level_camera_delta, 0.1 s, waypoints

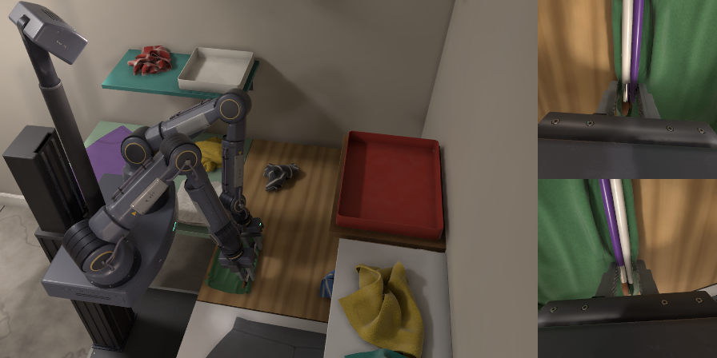R -98 1385 957, 29 96 -7, 93 -29 -20, 27. L -78 1385 1084, 29 96 -7, -93 29 21, 27. Base. Camera 2154, -1 70 72, 100 2 0

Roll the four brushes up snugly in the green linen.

R497501501499500495496 L497501501499500494496 B500500500
